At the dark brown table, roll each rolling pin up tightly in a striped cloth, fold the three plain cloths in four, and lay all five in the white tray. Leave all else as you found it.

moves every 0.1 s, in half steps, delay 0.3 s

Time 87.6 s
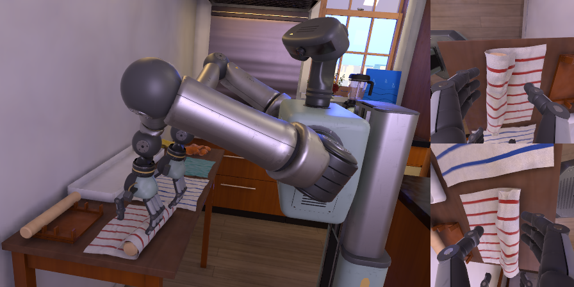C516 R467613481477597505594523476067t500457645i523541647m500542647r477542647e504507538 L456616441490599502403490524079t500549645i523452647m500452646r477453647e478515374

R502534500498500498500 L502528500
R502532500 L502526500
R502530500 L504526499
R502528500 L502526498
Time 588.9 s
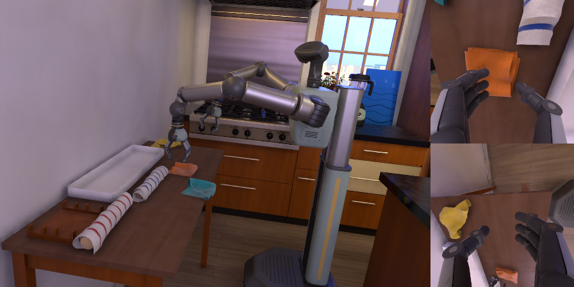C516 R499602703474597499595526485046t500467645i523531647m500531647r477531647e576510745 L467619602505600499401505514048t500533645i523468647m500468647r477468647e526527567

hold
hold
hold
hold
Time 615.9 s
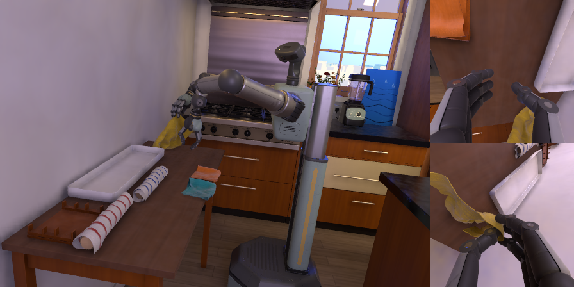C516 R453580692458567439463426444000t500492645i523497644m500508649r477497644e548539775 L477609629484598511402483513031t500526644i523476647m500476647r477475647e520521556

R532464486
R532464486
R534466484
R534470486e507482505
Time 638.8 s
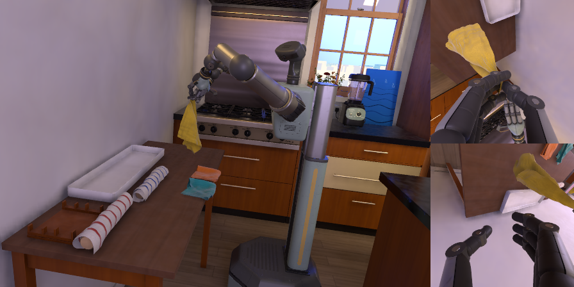C516 R475565719454569444530452417037t500472645i523526647m500526647r477526647e577527792 L476550655465581548421447531000t500507645i523506644m500491649r477502644e529504553

R505526495505472525500 L501486490499482478500e503474525
R507524493505470525500 L501488492499482478500e509466523
R507528493507470525500 L501490494499482478500e509468525
R505528493505470525500 L501494494499482478500e504476527
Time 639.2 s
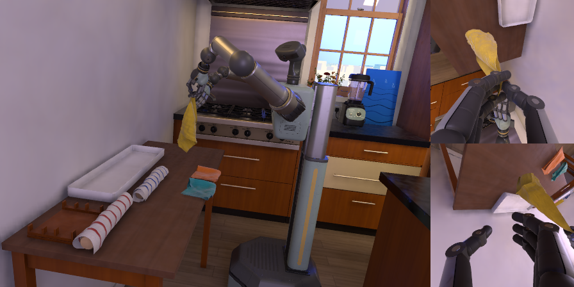C516 R476570718456563436556464426037t500472645i523526647m500526647r477526647e580531794 L476547653474586543410462521000t500507645i523506644m500491649r477502644e529500558

R503530490505472525500 L501496496500486482500
R504530488505472525500 L500496498499492490500
R504530486505470525500
R504530484505470525500
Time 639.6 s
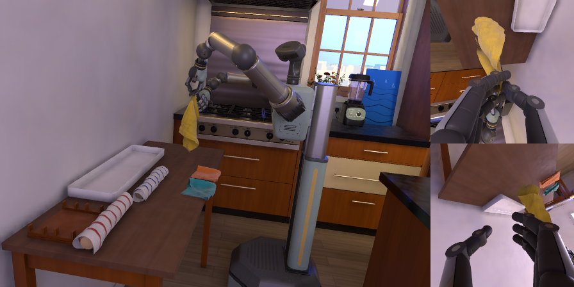C516 R477576717460558429577479440037t500472645i523526647m500526647r477526647e580534794 L476545652483590540403478508000t500507645i523506644m500491649r477502644e531495563

R504532482505470525500
R502532482507472525500
R502528484505476521500
R503512490503488510500
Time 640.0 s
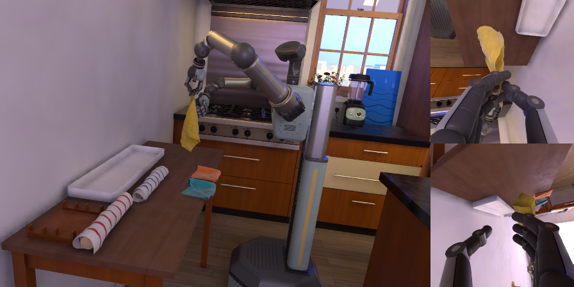C516 R478583714466554423591497458037t500472645i523526647m500526647r477526647e577536793 L476545652485591539402481506000t500507645i523506644m500491649r477502644e530495564

hold
R502498498500500500500
R502498498
hold
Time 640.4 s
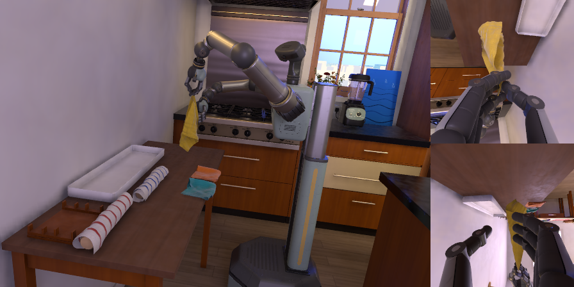C516 R478588711471552420595509471037t500472645i523526647m500526647r477526647e574537792 L476545652485591539402481506000t500507645i523506644m500491649r477502644e530495563

L503500496
R501496496 L501500494
L501500494
hold
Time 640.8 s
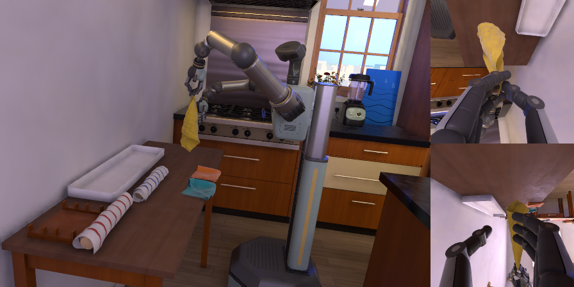C516 R478588711471552420595509471037t500472645i523526647m500526647r477526647e574537792 L476545652485591539402481506000t500507645i523506644m500491649r477502644e530495563

hold
hold
hold
hold
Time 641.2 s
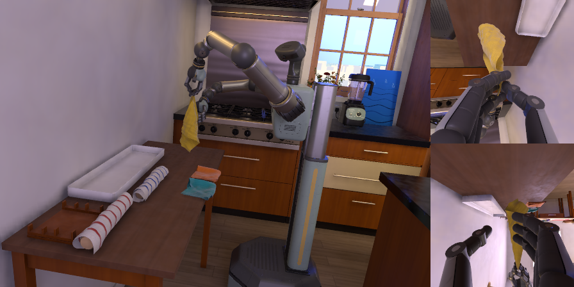C516 R478588711471552420595509471037t500472645i523526647m500526647r477526647e574537792 L476545651485591539402481506000t500507645i523506644m500491649r477502644e530495563

hold
hold
hold
hold
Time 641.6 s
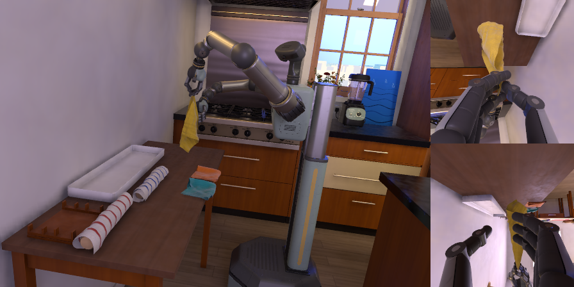C516 R478588711471552420595509471037t500472645i523526647m500526647r477526647e574537792 L476545651485591539402481506000t500507645i523506644m500491649r477502644e530495563

hold
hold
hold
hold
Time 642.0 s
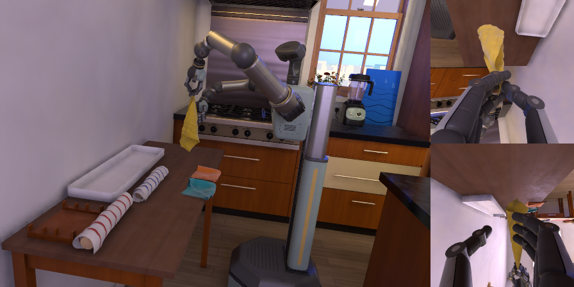C516 R478588711471552420595509471037t500472645i523526647m500526647r477526647e574537792 L476545651485591539402481506000t500507645i523506644m500491649r477502644e530495563

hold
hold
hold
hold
